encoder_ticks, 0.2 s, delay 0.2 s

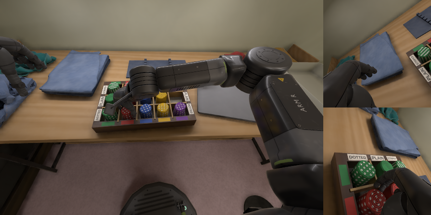R joints 103 22 -95 111 61 -63 58, 466 54 65, 0 0 -100, 77 64 0, 57, tips 15 11 124, 24 83 125, 7 83 125, -10 41 66, -21 39 59. L joints 100 61 -57 113 75 -96 46, 497 285 236, 0 0 -100, -100 0 0, 96, tips 15 12 123, 21 -106 124, 4 -106 125, -13 -107 122, -28 -104 102. Torso joints 183. Base. Head -11 43. Camera 154 -15 468, 59 -14 -79, -19 -98 3
3219,2296,970,3309,2743,1333,2703,57,15,11,124,24,83,125,7,83,125,-10,41,66,-21,39,59,3182,2745,1398,3333,2896,953,2571,96,15,12,123,21,-106,124,4,-106,125,-13,-107,122,-28,-104,102,183,0,0,2048,1919,2539

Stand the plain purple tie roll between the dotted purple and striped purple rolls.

3266,2373,1016,3315,2847,1320,2606,58,15,11,124,24,84,125,7,83,125,-10,41,65,-21,39,59,3183,2743,1398,3334,2896,951,2572,96,15,12,123,21,-106,124,4,-106,125,-13,-107,122,-28,-104,102,183,0,0,2048,1920,2539
